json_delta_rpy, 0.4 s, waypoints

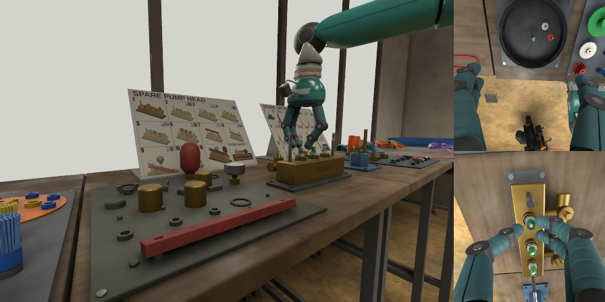R 453 -476 100, 4 0 -100, 100 0 4, 16, tips 0 -17 146, 12 16 147, -12 16 147. L 400 484 192, 0 0 -100, 0 -100 0, 126, tips 0 75 145, 12 -74 147, -12 -74 147. Base. Head -34 6. Camera 162 -52 126, 82 -56 -10, -57 -82 0

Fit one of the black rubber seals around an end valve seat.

{"right": {"position": {"x": 0.0, "y": 0.0, "z": -0.2}, "grip": 0.93, "thumb": {"thumb_x": 0.0, "thumb_y": -57.5, "thumb_z": 0.7}, "index": {"index_x": 0.0, "index_y": 52.9, "index_z": 1.9}, "middle": {"middle_x": 0.0, "middle_y": 54.7, "middle_z": 1.9}}, "base": {"forward": 0.0, "left": -0.1, "turn_left": 0.0}}
